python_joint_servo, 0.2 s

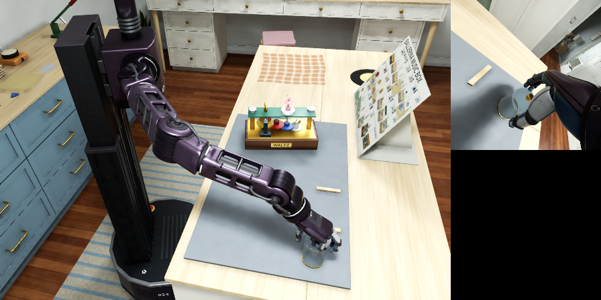R joints 99 74 -117 52 104 -39 -1, 511 -615 957, 0 1 -100, 92 -38 0, 67, tips 13 0 104, 20 79 105, 5 79 106, -8 34 56, -18 32 50. Torso joints 680. Base. Camera 282 -1135 1704, 3 77 -64, 100 -8 -5
arm.servo_j([1.722, 1.284, -2.048, 0.915, 1.823, -0.681, -0.019])
arm.gripper.move(0.067)
arm.move_thumb(0.013, 0.000, 0.104)
arm.move_index(0.020, 0.079, 0.105)
arm.move_middle(0.005, 0.079, 0.106)
arm.move_ring(-0.008, 0.034, 0.056)
arm.move_little(-0.018, 0.032, 0.050)
torso.move(0.680)
base.move(0.000, 0.000, 0.000)

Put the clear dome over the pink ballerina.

arm.gripper.move(0.056)
arm.move_thumb(0.013, 0.006, 0.104)
arm.move_index(0.020, 0.073, 0.105)
arm.move_middle(0.005, 0.074, 0.106)
arm.move_ring(-0.008, 0.034, 0.055)
arm.move_little(-0.017, 0.032, 0.050)
